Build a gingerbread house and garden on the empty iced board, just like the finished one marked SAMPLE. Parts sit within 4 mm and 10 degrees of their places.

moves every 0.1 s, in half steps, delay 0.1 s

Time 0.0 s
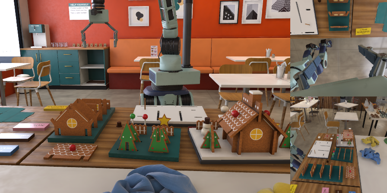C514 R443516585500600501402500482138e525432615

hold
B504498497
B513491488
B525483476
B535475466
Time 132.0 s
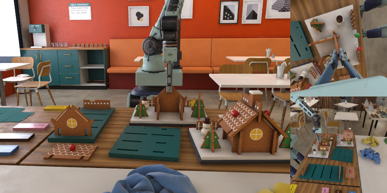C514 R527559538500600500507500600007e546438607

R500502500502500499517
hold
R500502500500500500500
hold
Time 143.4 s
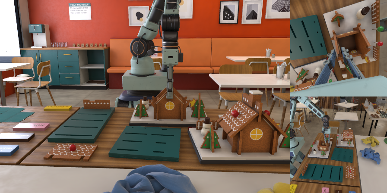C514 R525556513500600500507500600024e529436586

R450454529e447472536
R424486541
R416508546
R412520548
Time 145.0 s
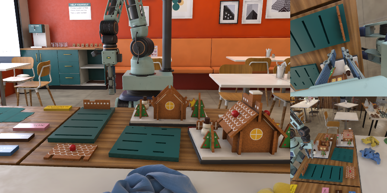C514 R456564550501600500506500600024e474430607

R424520541
R437518532
R459518520499502503500
R478512510
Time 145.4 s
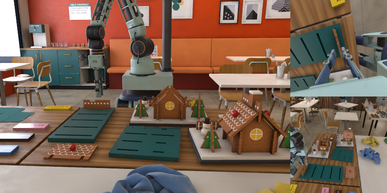C514 R442569558501600500506500600024e464433611

hold
hold
R500500500501500502500
hold
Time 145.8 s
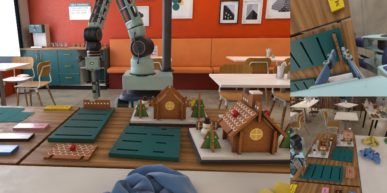C514 R440570559500600500507500600024e464433611

hold
R501520497
R504540495502500499500
R504544495
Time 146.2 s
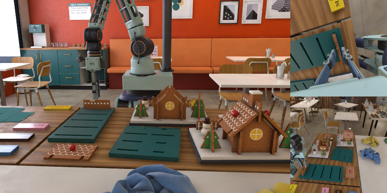C514 R440572559500600500507500600024e462434610

R502536499
R501520502
hold
hold
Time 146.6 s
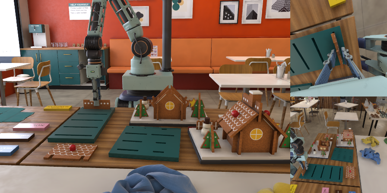C514 R441579559501600501507499600024e454437606

R500498500500500500475
hold
hold
hold
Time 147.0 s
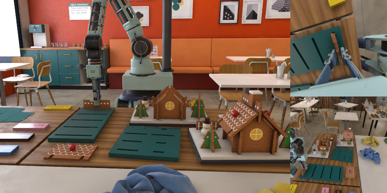C514 R441579559501600501507499600013e454437607

hold
hold
R500496500
R500478500
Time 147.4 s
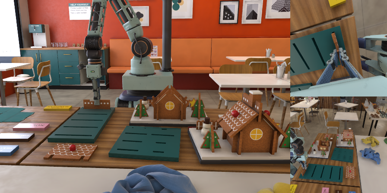C514 R441579559501600501507499600007e455437607

R504460498500498500500
R520456487500488500500
R539460472500476500500
R555464463500468500500
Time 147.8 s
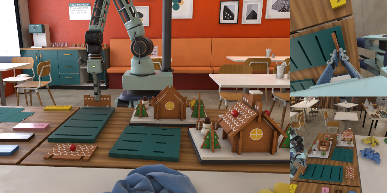C514 R443572557500600500503500600007e461434609

R563468461500464500500
R566470462499462498500
R568470461501462497500
R566470462499462498500
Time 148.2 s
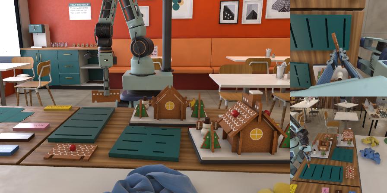C514 R456565549499600501477499597007e470431607

R569470463499462498500
R570470469501462497500
R570470469501462497500
R570470469498462496500e487504498
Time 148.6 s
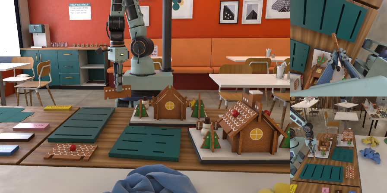C514 R471558541499600501450498586007e473430606

R572470473498462496500e485504494
R571470475499464498500e492504489
R573470474499462498500e496502484
R573470479499462498500e500502479
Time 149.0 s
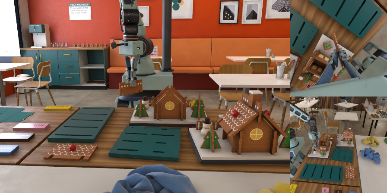C514 R488550534499600500425499566007e472430604

R574470481499462498500e505500479
R572470482500464500500e510500476
R575470482502462499500e516500475
R576470484501462497500e521498475
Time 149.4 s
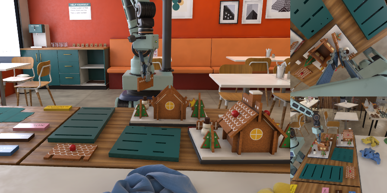C514 R503544531499600500411499545007e474430600

R574474485499464498500e524496478
R570482487499466498500e531496477
R563490491500470500500e532498478
R546502493500478500500e524498482
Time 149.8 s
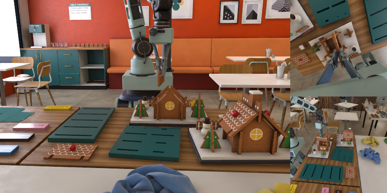C514 R521539527499600500401499516007e482429594

R528512496499486498500e518498488
R512510498
hold
hold
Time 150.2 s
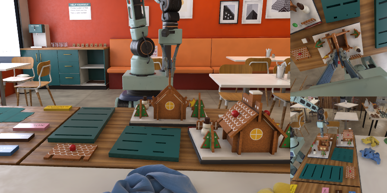C514 R526540526500600500400500507007e485429592

R499504498
R500510496501500502500
R501514497
R502516499
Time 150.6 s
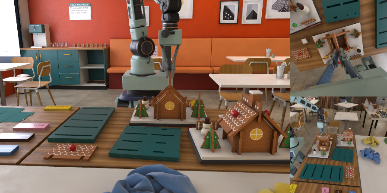C514 R526542526499600501400499507007e484429590

R500522500
R500530500
R499530498
R499522498
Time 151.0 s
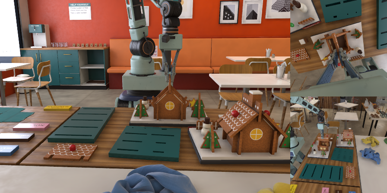C514 R526546526499600501400499507007e483430586

R500512500
hold
hold
R500502500500500500518
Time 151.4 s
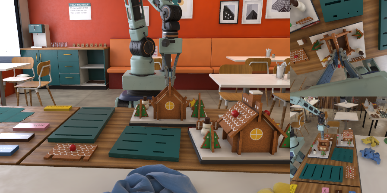C514 R526549526499600501400499507007e482431584

hold
hold
hold
R500496500
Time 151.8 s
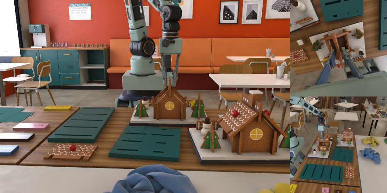C514 R526550526499600501400499507025e482431583

R500478500
R500462500
R500460500
R500468500
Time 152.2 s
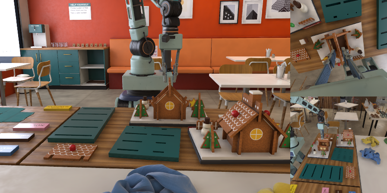C514 R526543526499600500400499507025e484430589

R500482500e514494517
Re509498509
hold
hold
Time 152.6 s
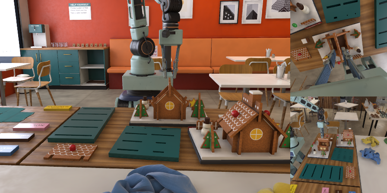C514 R526541526499600501400499507025e486429591

R500484500
R500468500
R500456500
R500454500
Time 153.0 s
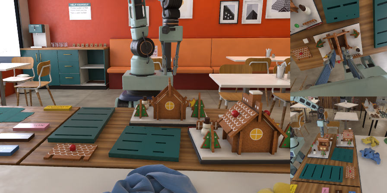C514 R526535526499600500400499507025e487428595

R500464500
R499476503
R500486500
R498496501500500500500
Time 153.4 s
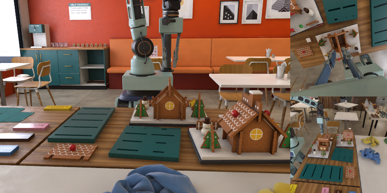C514 R526529526499600500400499507025e484429596

hold
hold
hold
R499500498
R498498496
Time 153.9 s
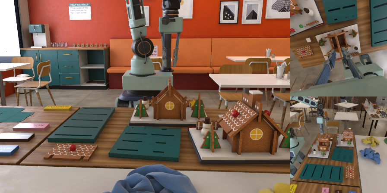C514 R526529526499600500400499507025e483429596

R497494495498500501500
R495490491496500500500e505498509
R493488488496500500500e511496512
R491486484496500502500e515496510
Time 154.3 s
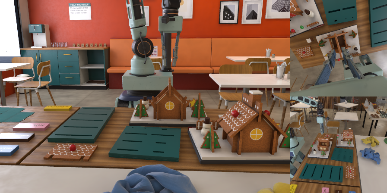C514 R525527524499600498400499507025e484428597

R490484481495502503500e515496510
R487484480495502503500e517496511
R484482479495500503500e520498512
R483482477495500503500e522498511
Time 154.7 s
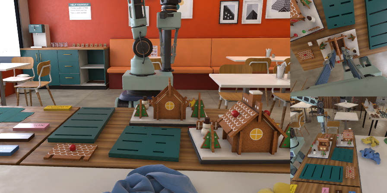C514 R523524521497600495400498508025e487428599

R482484476495500503500e525496509
R481484474496500505500e530496504
R480486472496502505500e530498500
R480488472496502505500e529500498
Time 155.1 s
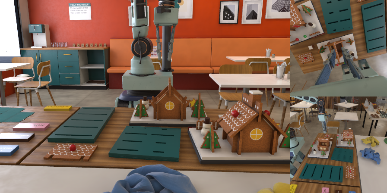C514 R519520515495600492400496508025e492427601

R478490471497500504500
R476494472500500504500
R475498470500500504500
R473502471500498504500e523504479
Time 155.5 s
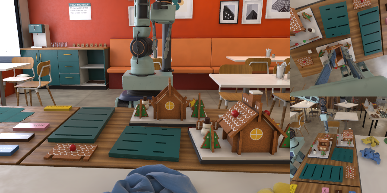C514 R514518509492599490401493509025e499427599

R473504471502498504500e515504474
R468508470e513506470
R470512471503500501500e511506469
R472512474504500500500e507506467
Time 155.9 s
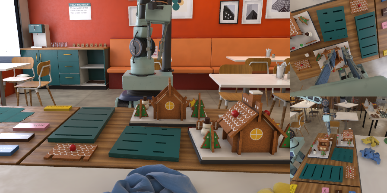C514 R508519503490599492401490508025e503428593

R469514476504500498500e502506465
R469516476504500498500e496508468
R470518478504500498500e494508467
R472516479504500495500e492508468
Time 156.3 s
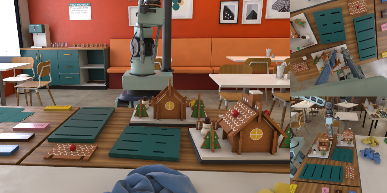C514 R500522497491600496401491507025e504430583

R474516482503500494500e489508472
R474516485502500495500e487508475
R475514486502500495500e486506478
R479512486503500496500e484506479
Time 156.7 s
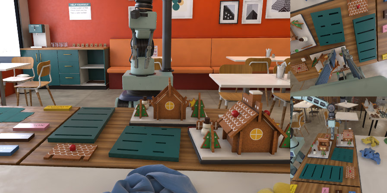C514 R495526493495600499400495507025e501432577

R482512487503500496500e486506483
R484510491500500496500e488504486
R488506495500500496500e489502492
R491504496
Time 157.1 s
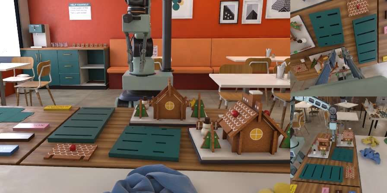C514 R491528491498600500400498507025e498433574

hold
R497502499500500500500
hold
hold
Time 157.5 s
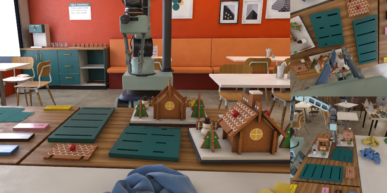C514 R490529490499600500400499507025e498433574

hold
R524504507500500500513
R554510516
R580514523
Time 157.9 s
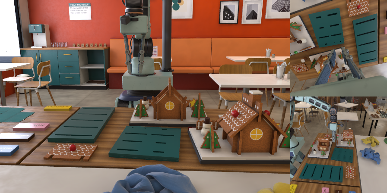C514 R492529491499600500400499507025e498433574

R592518527
R598520529
R598518529
R598518529
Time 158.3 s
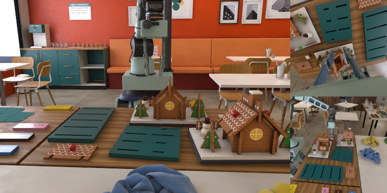C514 R514534497499600500400499507038e504432578

R599520531
R599524531
R598526529501502497500
R595530528
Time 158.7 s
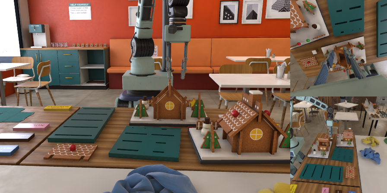C514 R535538504499600500400499507038e509432578

R595534528
R592536527
R592534527
R589538527
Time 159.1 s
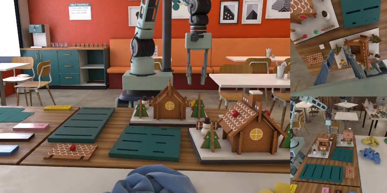C514 R556546510499600500400499508038e516435575

R592542527
R588548525
R584552525
R584556525
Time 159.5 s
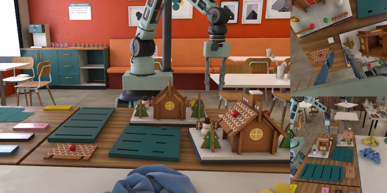C514 R576556515499600500400499508038e527441570

R584556525
R581556524
R581556524
R576552523499502498500
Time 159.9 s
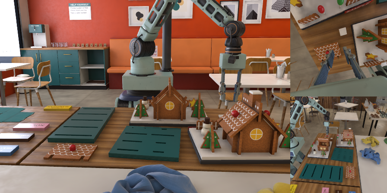C514 R594568521499600500400499508038e540450566

R569548522
R549540515
R527528508
R510514501
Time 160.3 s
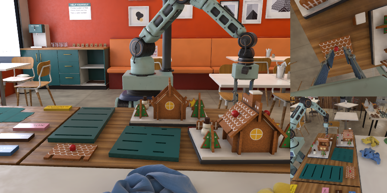C514 R606577525499600500400499508038e548456565

hold
R500500500
hold
R500502500
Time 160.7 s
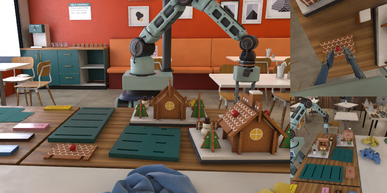C514 R608579525500600500400500508038e549457565

R500516496
R502530492
R502532492
R499526498498500501500
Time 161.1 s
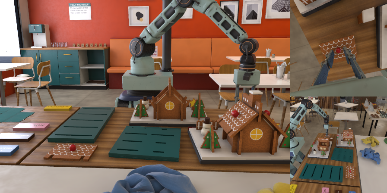C514 R608584524500600500400500508038e551460563

R498514501
hold
hold
R500500500500500500462
hold
